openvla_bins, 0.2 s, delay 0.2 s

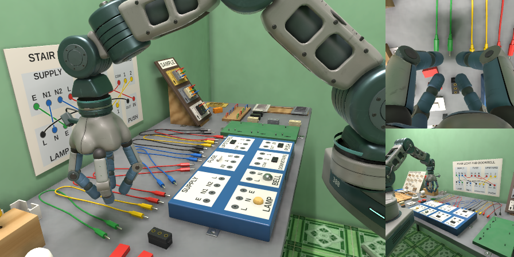R -168 121 577, 5 94 33, 98 -11 17, 34, tips 0 -26 158, 26 0 157, 0 26 157, -26 0 157. Base. Camera 396, -5 -94 -33

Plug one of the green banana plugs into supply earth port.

129 134 130 129 133 130 54 128 128 128 128 128 128 128 128 128 128 128 128 128 128 128
